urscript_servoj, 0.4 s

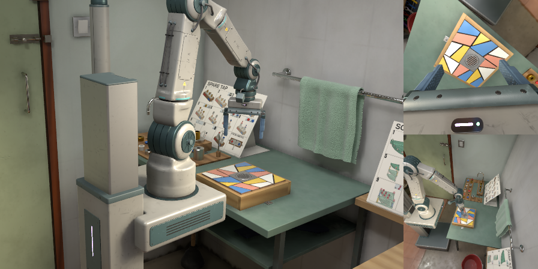R joints -15 3 -10 130 1 46 -32, 401 32 241, 1 0 -100, -59 81 0, 110. Torso joints 507. Base. Camera -771 -1030 717, 65 70 -29, 74 -67 3
servoj([-0.2578, 0.0568, -0.1683, 2.2654, 0.0128, 0.8114, -0.5510])
rq_move(0)
set_torso([0.507])
set_base([0.000, 0.000, 0.0000])

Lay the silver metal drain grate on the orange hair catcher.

servoj([-0.2465, -0.0055, -0.1772, 2.2762, -0.0039, 0.8676, -0.5601])
set_base([0.000, 0.000, 0.0001])
